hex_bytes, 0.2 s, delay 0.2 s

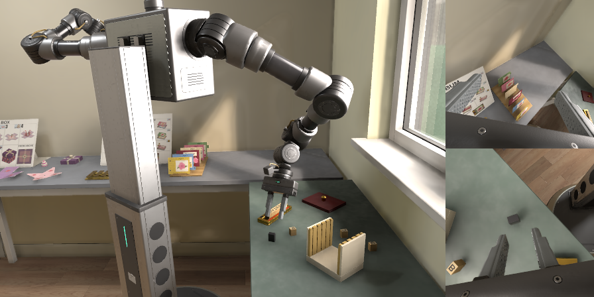R 143 536 1001, -27 85 -45, -85 0 52, 36. L -451 -4 1728, 71 60 36, 55 -16 -82, 110. Base. Camera 1370, -2 28 96, 100 5 0

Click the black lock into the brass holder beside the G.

8517FF88C82E8577C4ACF800800800800800800000800800800
